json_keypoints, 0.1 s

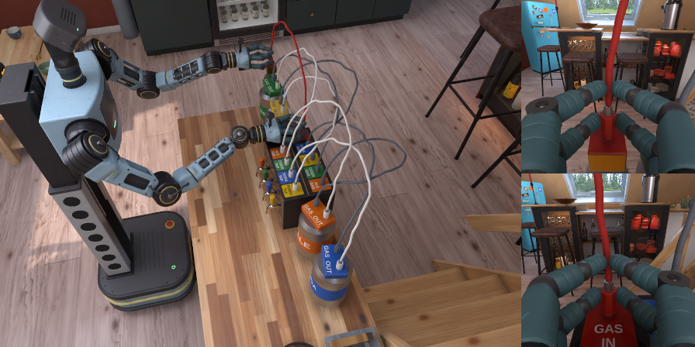R 731 -106 215, 100 0 1, 0 -100 -1, 1, tips 18 -9 129, 19 9 129, -19 14 130, -19 -13 130. L 696 239 278, 100 -1 -3, -1 -100 0, 3, tips 19 10 130, 19 -9 129, -19 -13 131, -19 13 131. Base. Camera 400 -1085 1206, 11 63 -77, 98 -21 -3
{"right": {"points": [611.1, -106.4, 213.6, 731.0, -95.8, 215.1, 731.1, -116.6, 215.0], "thumb": [18.4, -8.6, 129.1], "index": [18.6, 8.5, 129.2], "middle": [-18.6, 13.6, 130.3], "ring": [-18.6, -12.7, 130.1]}, "left": {"points": [575.9, 239.8, 280.9, 695.7, 227.3, 277.8, 695.9, 250.2, 277.7], "thumb": [18.7, 10.2, 130.3], "index": [18.6, -8.9, 129.5], "middle": [-18.6, -13.5, 130.8], "ring": [-18.6, 13.4, 131.3]}, "base": [0.0, 0.0, 0.000]}

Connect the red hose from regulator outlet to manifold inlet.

{"right": {"points": [617.0, -106.3, 194.1, 737.0, -96.1, 192.4, 737.0, -116.1, 192.3], "thumb": [18.5, 10.9, 118.4], "index": [18.6, -20.5, 109.2], "middle": [-18.6, -20.3, 109.3], "ring": [-18.6, 20.4, 109.1]}, "left": {"points": [583.8, 240.9, 262.9, 703.5, 229.9, 255.8, 703.7, 249.9, 255.8], "thumb": [18.8, -3.0, 124.1], "index": [18.6, 9.6, 119.9], "middle": [-18.6, 8.5, 119.9], "ring": [-18.6, -10.6, 119.3]}}
